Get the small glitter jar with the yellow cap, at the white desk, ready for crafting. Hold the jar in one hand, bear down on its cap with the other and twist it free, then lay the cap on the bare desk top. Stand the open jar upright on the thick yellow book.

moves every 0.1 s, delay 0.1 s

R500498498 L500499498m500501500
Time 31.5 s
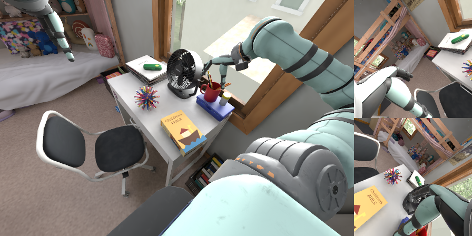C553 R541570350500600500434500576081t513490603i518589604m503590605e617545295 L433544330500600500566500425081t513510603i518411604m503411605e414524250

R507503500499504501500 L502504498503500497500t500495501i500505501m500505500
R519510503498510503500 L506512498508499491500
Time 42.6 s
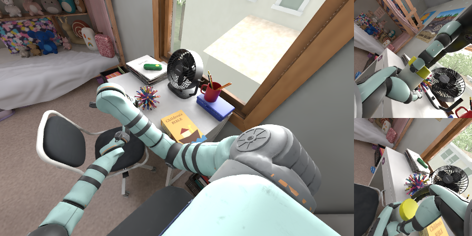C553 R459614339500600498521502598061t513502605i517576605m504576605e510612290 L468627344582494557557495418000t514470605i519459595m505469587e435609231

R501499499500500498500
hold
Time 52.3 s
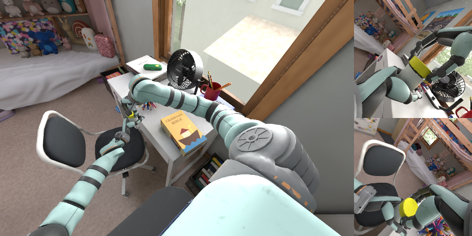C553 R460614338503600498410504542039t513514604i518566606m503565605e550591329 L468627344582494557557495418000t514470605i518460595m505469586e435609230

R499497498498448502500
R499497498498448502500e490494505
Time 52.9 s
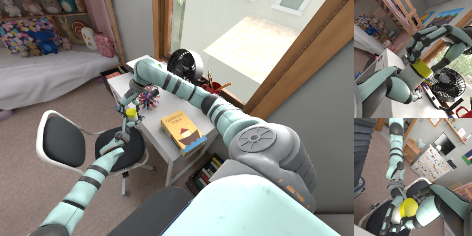C553 R460613338502600497427500432039t512514604i518566606m503565605e540586332 L468627343582494557557495418000t514470605i519460595m505469586e435609230

R499497498499451501500
R499496499500463501500
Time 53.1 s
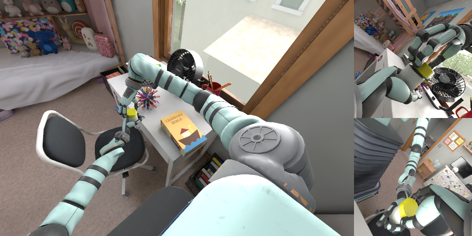C553 R460613338502600497457498410039t513514605i519566606m503565605e531581333 L468627343582494557557495418000t514470605i519460595m505470586e435609230

R500495499500477500500
R501493498501489500500
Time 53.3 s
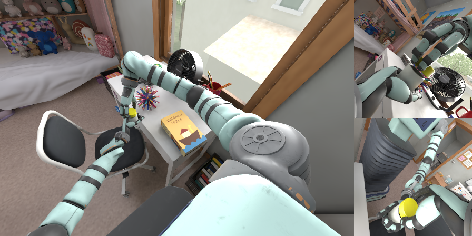C553 R460613338501600497472497404039t513514605i519566606m503565605e529580333 L468627343582494557557495418000t514470605i519460595m505470586e435609230

R501492498
hold
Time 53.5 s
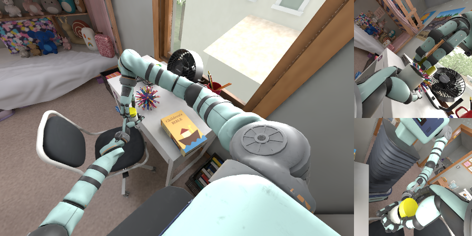C553 R460611338501600497478498402039t513514605i519566606m503565605e527577334 L468627343582494557557495418000t514470605i519460595m505470586e435609230

Rt501519496i499486497m501493498
Rt501516497i499488498m501494499
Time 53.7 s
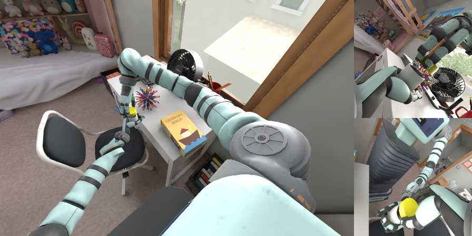C553 R460611338502600497478498402039t512514604i519565606m503565605e527577334 L468627343582494557557495418000t514470605i519460595m505470586e435609230

hold
R501497499500501500500i499489498
R507489501501504500500
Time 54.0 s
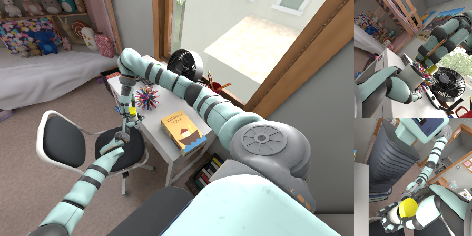C553 R460611338502600497478498403039t512513604i518565606m504565605e527577334 L468627343582494557557495418000t514470605i519460595m505470586e435609230

R515484505503509501500
R530492513502517501500
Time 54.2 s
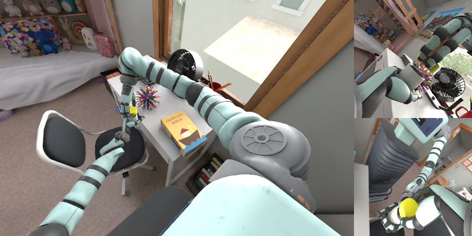C553 R462608339501600499473499404040t512513604i518565605m504565606e532576335 L468627343582494557557495418000t514470605i519460595m505470586e435609230

R543503520500525500500t502519496i499487497
R550508522500529500500t502521495i499486497m500493498e558514494
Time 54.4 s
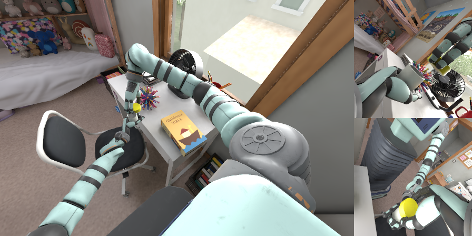C553 R467608342500600500463500407040t512513604i518565605m504565606e538577336 L468627344582494557557495418000t514470605i519460595m505470586e435609230

R550509523500530500500t502523495i499484497m500492498
R549509522500530500500
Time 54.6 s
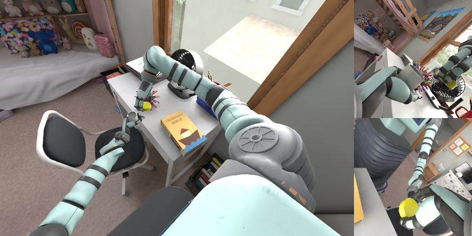C553 R478610347500600500443500418039t513513604i518565605m504565605e551580335 L468627343582494557557495418000t514470605i519460595m505470586e435609230

R549508522500530499500
R550508522500529499500
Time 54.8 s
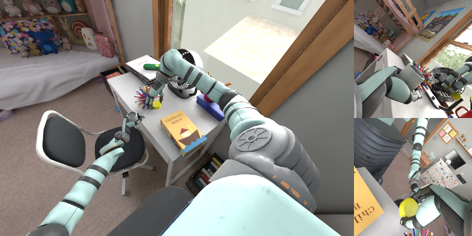C553 R489612352500600500426500433039t513513604i518565605m503565605e564581332 L468627343582494557557495418000t514470605i519460595m505470586e434609230

R550509522500529500500e543502479
R550509523500530500500e538502477
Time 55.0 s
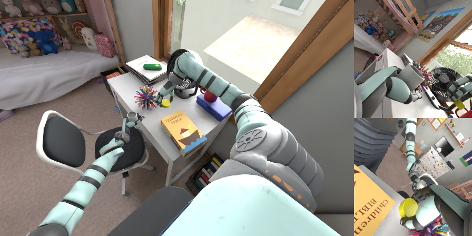C553 R503614359500600500410500457039t513513604i518565605m503565605e580582325 L468627343582494557557495418000t514470605i519460595m505470586e434609230

R549508523500530499500e534499477
R549508522500529499500e530499478
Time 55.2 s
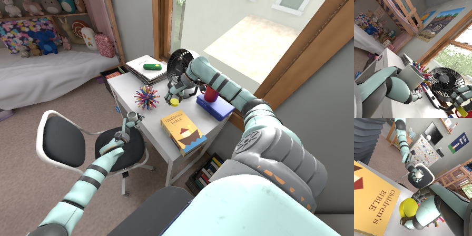C553 R514617365500600499402500479039t513513604i518565605m503565605e588581320 L468627344582494557557495418000t514470605i519460595m505470586e434609230

R548511521501529499500
R541521518501525499500
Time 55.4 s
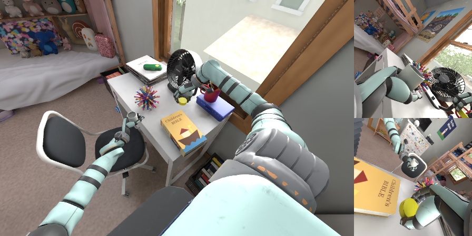C553 R525619370500600499400500502039t513513604i518565605m503565605e594581315 L468627343582494557557495418000t514470605i519460595m505470586e434609230

R531531514500519499500
R517538507500511500500
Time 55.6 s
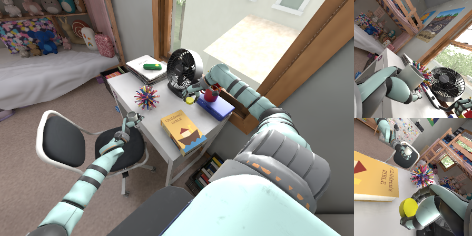C553 R533625374500600499402500519039t513513604i518565605m503565605e596584311 L468627343582494557557495418000t514470605i519460595m505470586e434609230

R505540501
R499532498
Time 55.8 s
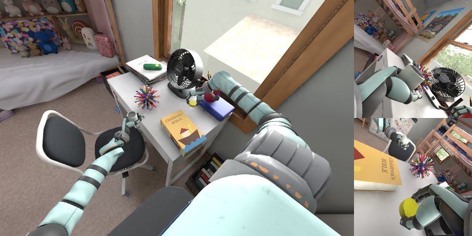C553 R536634376500600499403500526039t513513604i518565605m503565605e595589309 L468627343582494557557495418000t514470605i519460595m505470586e434609230

R498521497
R499510498
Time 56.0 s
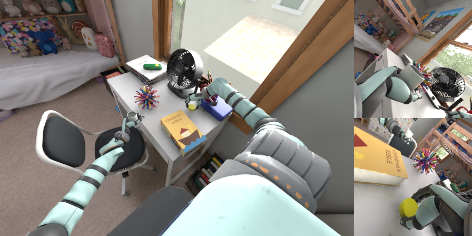C553 R536640375500600499403500526039t513513604i518565605m503565605e593591308 L468627343582494557557495418000t514470605i519460595m505470586e434609230

hold
hold
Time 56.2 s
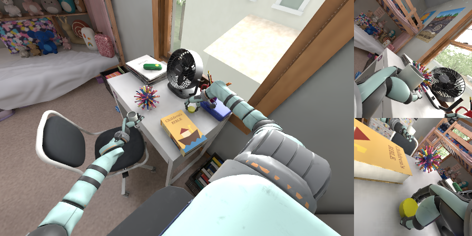C553 R536642375500600499403500525039t513513604i518565605m503565605e593592308 L468627343582494557557495418000t514470605i519460595m505470586e434609230

hold
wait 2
R499497499
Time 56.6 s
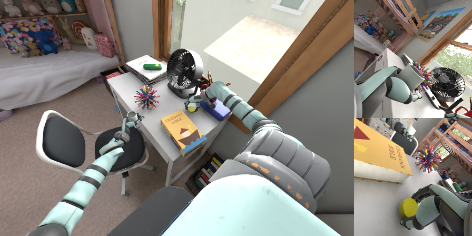C553 R536642375500600499403500525039t513513604i518565605m503565605e593592308 L468627343582494557557495418000t514470605i519460595m505470586e434609230

hold
hold
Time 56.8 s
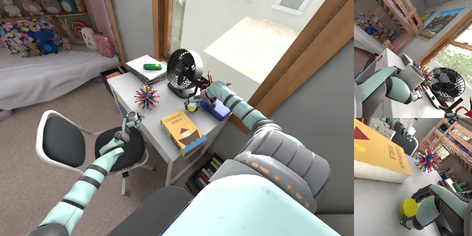C553 R536642376500600500403500525039t513513604i518565605m503565605e593592308 L468627343582494557557495418000t514470605i519460595m505470586e434609230

hold
R500499499
R500501499
R500502499
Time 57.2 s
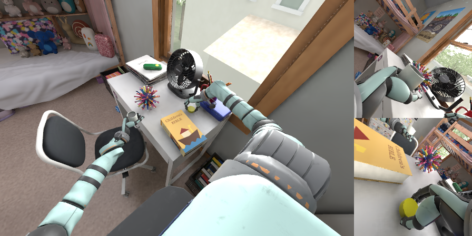C553 R536642376500600499403500525039t513513604i518565605m503565605e593592308 L468627343582494557557495418000t514470605i519460595m505470586e434609230

R500503498
R500503498
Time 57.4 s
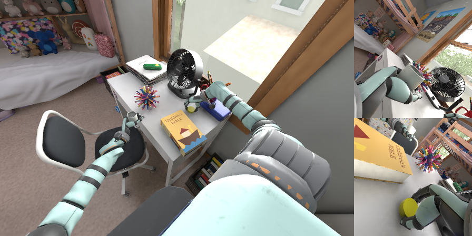C553 R536643376500600499403500525039t513513604i518565605m503565605e592593308 L468627343582494557557495418000t514470605i519460595m505470586e434609230

R500502499
R500503499
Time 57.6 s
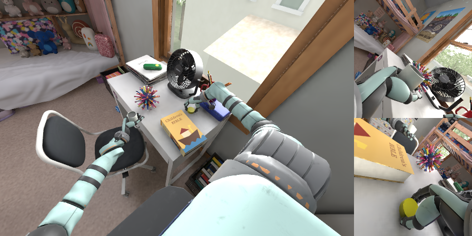C553 R536644375500600499403500525039t513513604i518565605m503565605e592593308 L468627343582494557557495418000t514470605i519460595m505470586e434609230

R500498499
hold
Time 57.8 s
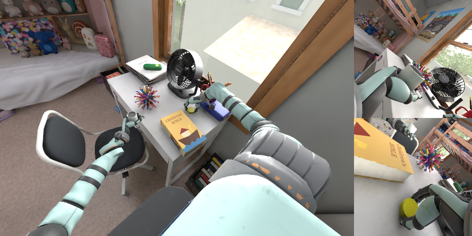C553 R536644376500600500403500525039t513513605i518565605m503565605e592593309 L468627344582494557557495418000t514470605i519460595m505470586e434609231

hold
hold
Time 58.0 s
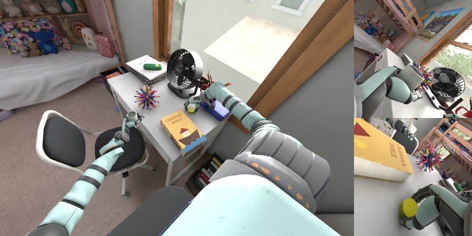C553 R536644376500600499403500525039t513513605i518565605m503565605e592593308 L468627344582494557557495418000t514470605i519460595m505470586e434609230

hold
hold
Rt502519496i499488498m500495499
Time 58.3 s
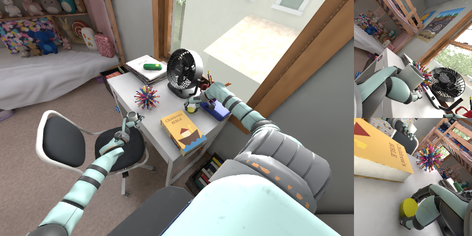C553 R536644376500600500403500525039t513513605i518565605m503565605e592593308 L468627343582494557557495418000t514470605i519460595m505470586e434609230

R500497499t501507499i500495499m500498499
Rt500499500i500501500m500501500
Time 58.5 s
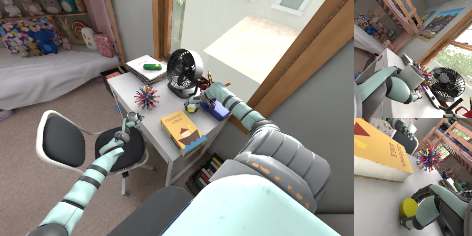C553 R536644376500600499403500525040t513513605i518566605m503565605e592593308 L468627343582494557557495418000t514470605i519460595m505470586e434609230

R500495498i500501500m500501500
R500485498t500499500i500502500m500502500
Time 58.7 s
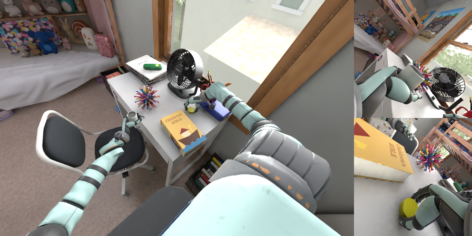C553 R536643375500600499403500525043t513511605i518567605m503566605e592592308 L468627343582494557557495418000t514470605i519460595m505470586e434609230

R499473499t500498500i500502500m500502500
R496460497500499500500t500495500i500505500m500505500
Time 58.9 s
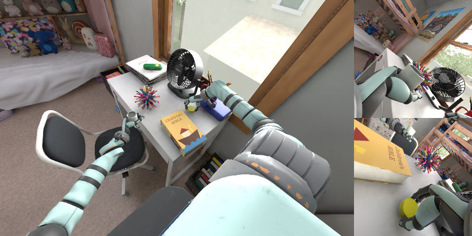C553 R536640375500600500403500525044t513511605i518568605m503567605e593591308 L468627343582494557557495418000t514470605i519460595m505470586e434609230

R491452494500497500500t500491500i500509500m500509500
R478457488500493500500t500493500i500507500m500507500
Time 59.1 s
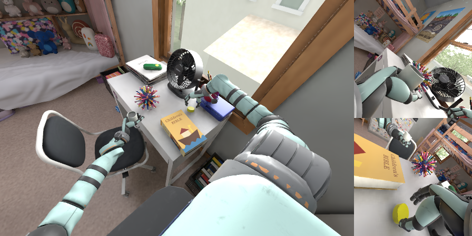C553 R534628375500600500403500523052t513507605i518572605m503571605e596584311 L468627343582494557557495418000t514470605i519460595m505470586e434609230

R465466482500489500500
R457477479499486500500
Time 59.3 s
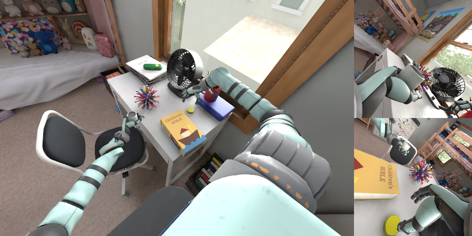C553 R526620371501600500401501515060t513503605i518576605m503575605e595580314 L468627343582494557557495418000t514470605i519460595m505470586e434609230

R452485476499484500500
R451487475499484500500e473504520
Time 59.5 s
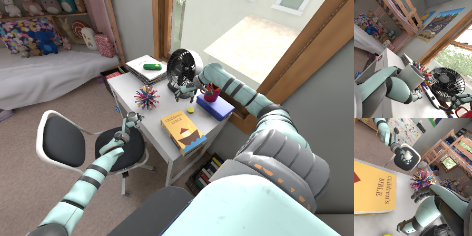C553 R519618367501600500400501507060t513503605i518576605m503575605e594580316 L468627343582494557557495418000t514470605i519460595m505470586e434609230

R451488475499484500500e469506520
R451488475499484501500e466505520
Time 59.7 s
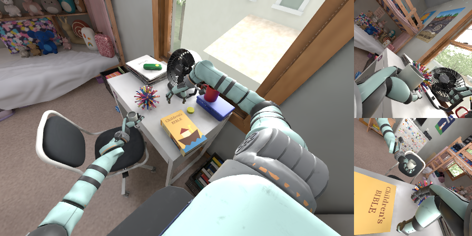C553 R505615361502600499400502491060t513503605i518576605m503575605e585580322 L468627343582494557557495418000t514470605i519460595m505470586e434609230

R451487475499484501500e463505519
R450487475499483501500
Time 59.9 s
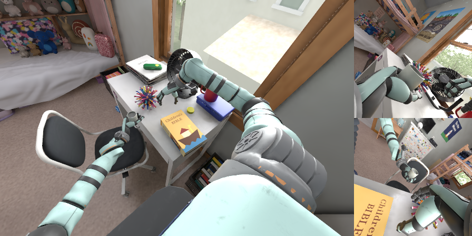C553 R495613355502600499402502479060t513503605i518576605m503575605e577581327 L468627343582494557557495418000t514470605i519460595m505470586e434609230

R450488476499484500500
R451488476499484500500
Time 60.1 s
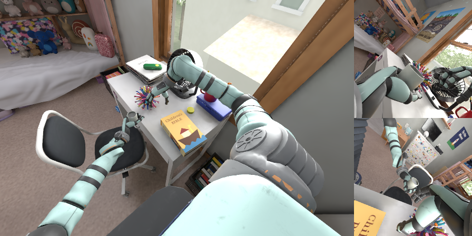C553 R483610350503600498406502467060t513503605i518576605m503575605e567581331 L468627343582494557557495418000t514470605i519460595m505470586e434609230

R452488475499484501500
R452489475499484501500
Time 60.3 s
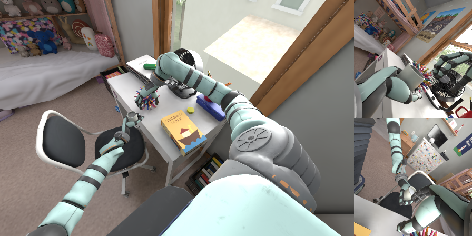C553 R473608345503600498410501455060t513503605i518576605m503575605e557581333 L468627343582494557557495418000t514470605i519460595m505470586e435609230

R455493476500486501500
R471510483500491501500e468512496
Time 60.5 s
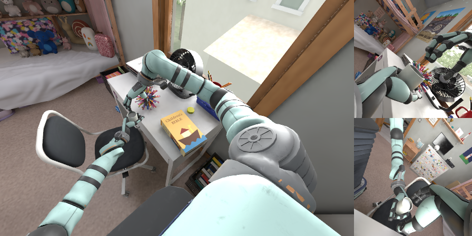C553 R463607340503600498416501445060t513503605i518576605m503575605e546581335 L468627343582494557557495418000t514470605i519460595m505470586e435609230

R489527492500496501500
R498528497
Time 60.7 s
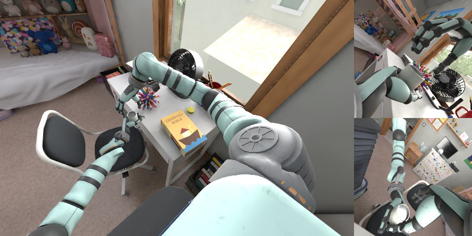C553 R460613338503600497418501442060t513503605i518576605m503575605e544585333 L468626343582494557557495418000t514470605i519460595m505470586e435609230

R501519498
R501509498
